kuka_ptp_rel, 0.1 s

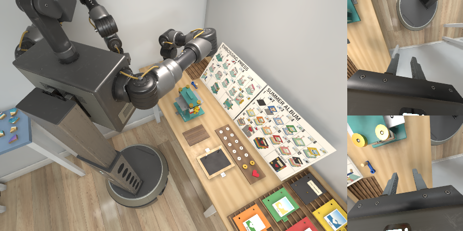R joints 88 22 -108 102 -72 -5 122, 486 -159 159, 1 0 -100, -74 67 -1, 39. L joints 115 1 -113 134 -56 4 -115, 326 60 279, 0 0 -100, -44 90 0, 32. Torso joints 852. Base. Camera -273 -540 1027, 49 24 -84, 39 -92 -4

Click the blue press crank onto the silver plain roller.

R: PTP_REL {A1 0.12, A2 0.15, A3 0.08, A4 0.87, A5 -0.15, A6 -0.30, A7 0.69}
L: PTP_REL {A1 0.21, A2 -0.25, A3 0.23, A4 0.63, A5 -0.01, A6 -0.24, A7 0.84}
SET_base({forward 4.2, left 0.0, turn_left -0.08})
